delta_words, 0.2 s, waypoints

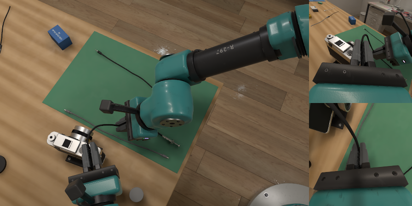R -77 666 205, -60 80 1, -12 -10 99, 3. L -138 578 123, -26 6 96, 97 1 26, 6. Camera 712, 0 93 38, 100 0 0

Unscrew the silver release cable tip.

R right 0 close 3 L up 1 away 1 ccw 12 close 5
